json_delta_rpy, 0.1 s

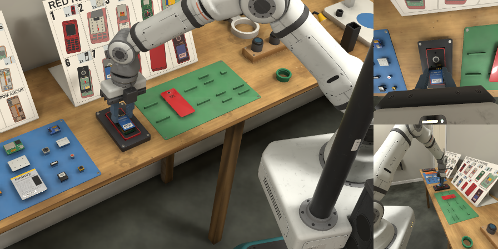R 327 550 850, -4 7 -100, 36 -93 -8, 33. Camera -704 681 1886, 67 -20 -72, -23 -97 6

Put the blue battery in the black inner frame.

{"arm": {"position": {"x": -0.3, "y": -0.2, "z": -2.2}, "grip": 0.28}}
